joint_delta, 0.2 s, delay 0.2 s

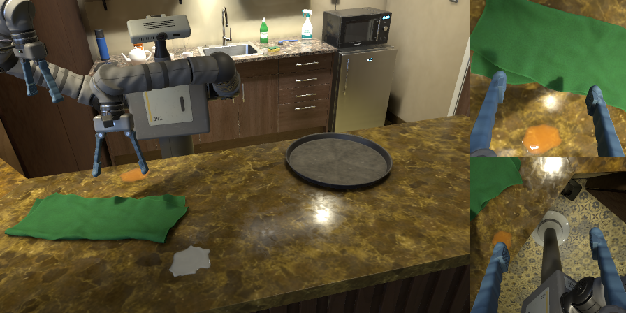R joints 166 59 -121 103 -116 160 -164, 326 -354 290, 0 0 -100, -66 -75 0, 124. L joints 118 -2 -96 74 -109 102 -143, 549 -128 116, 29 -4 -96, -11 -99 1, 124. Camera 1439 109 645, -86 9 -51, 14 99 -5

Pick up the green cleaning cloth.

R500500501500500500501500 L445373470300476428433500
